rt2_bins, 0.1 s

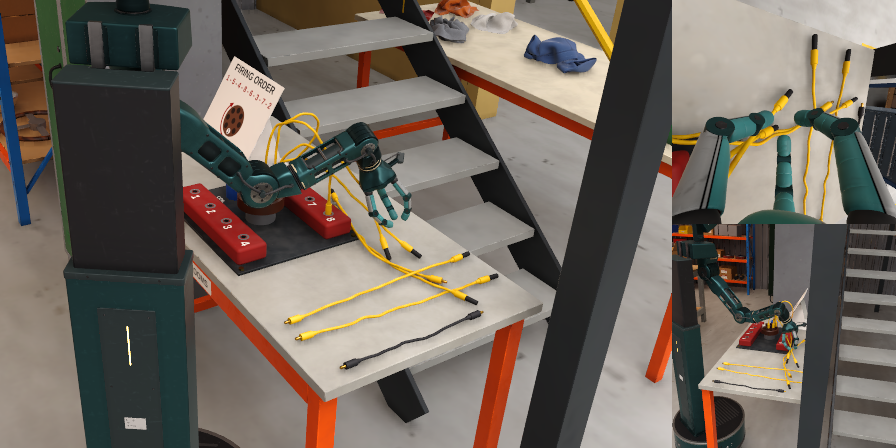R 291 -555 962, -16 -48 -86, -96 -13 25, 29, tips 0 -23 152, 20 11 152, -20 11 152. Base. Camera -1489 -390 1952, 87 -1 -50, 2 -100 6

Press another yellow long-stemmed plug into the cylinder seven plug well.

0 128 128 128 128 128 128 205 128 128 128 128 128 128 128 128 128 128 128 128
